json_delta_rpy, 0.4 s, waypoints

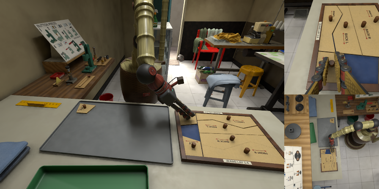R 660 79 47, 20 68 -70, 96 -28 1, 13. Camera 1080 -238 470, -81 19 -55, 23 97 -1

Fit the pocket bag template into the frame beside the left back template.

{"arm": {"position": {"x": -1.4, "y": -0.5, "z": -0.4}, "rotation": {"roll": -0.1, "pitch": 0.2, "yaw": 0.0}, "grip": 0.20}}
